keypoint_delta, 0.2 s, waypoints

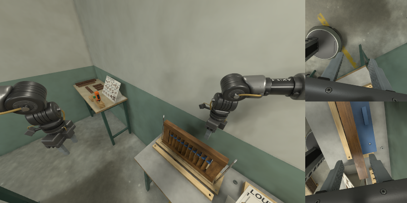R 304 452 356, 0 100 0, 72 0 69, 52. L -392 452 283, 0 100 0, -2 0 100, 52. Base. Camera 836, 0 56 83, 100 0 0

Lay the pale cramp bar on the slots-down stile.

R502501501499500500499500500 L502500502499500500499500500 B500500463
